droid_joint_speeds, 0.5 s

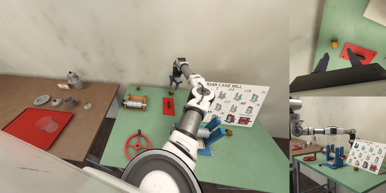R joints 24 90 -95 46 -86 87 -111, 926 -8 110, -2 0 -100, -73 -68 1, 58. Torso joints 679. Base. Camera 246 26 670, 64 22 -73, 32 -95 0

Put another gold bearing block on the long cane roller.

[-0.09, -0.02, 0.00, -0.17, 0.00, -0.01, -0.03, 0.48, 0.000, 0.000, 0.000, 0.000]
